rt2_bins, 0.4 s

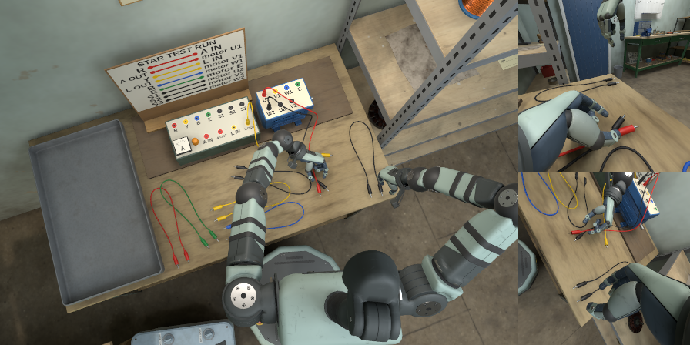R 383 -257 971, -29 -16 -94, 81 49 -33, 17, tips 13 19 104, 12 60 105, 6 36 62, -8 34 55. L 454 -55 864, -69 -17 -71, -23 97 -1, 17, tips 13 -19 104, 13 -60 106, 6 -37 62, -8 -34 55. Base. Camera 141 171 2268, 24 -1 -97, -6 -100 0

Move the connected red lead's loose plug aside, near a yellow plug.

0 128 128 128 128 128 128 201 128 128 128 128 128 128 128 128 128 128 128 128 126 128 120 128 128 114 200 128 128 128 128 128 128 128 128 128 128 128 128 128 128 128
